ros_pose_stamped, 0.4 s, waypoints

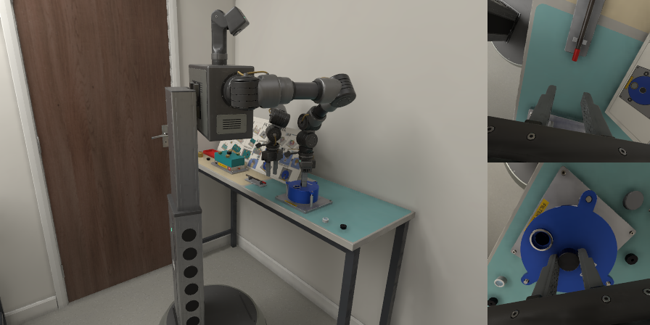R 432 -77 96, 0 -1 -100, 39 92 0, 29. L 351 107 90, 0 0 -100, 93 38 0, 39. Base. Camera -313 -1297 639, 33 89 -30, 94 -34 1
right_pose: {position: {x: 0.4319, y: -0.0771, z: 0.0956}, orientation: {x: 0.198, y: 0.980, z: -0.003, w: 0.001}}
right_gripper: {position: 0.0294}
left_pose: {position: {x: 0.3513, y: 0.1068, z: 0.0903}, orientation: {x: -0.558, y: -0.830, z: 0.002, w: 0.000}}
left_gripper: {position: 0.0386}
base: {forward: 0.0000, left: 0.0000, turn_left: 0.000}

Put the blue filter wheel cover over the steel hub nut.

right_pose: {position: {x: 0.4311, y: -0.0768, z: 0.0902}, orientation: {x: 0.198, y: 0.980, z: -0.002, w: 0.001}}
right_gripper: {position: 0.0195}
left_pose: {position: {x: 0.3505, y: 0.1063, z: 0.0914}, orientation: {x: -0.558, y: -0.830, z: 0.002, w: 0.000}}
base: {forward: 0.0001, left: 0.0000, turn_left: -0.001}
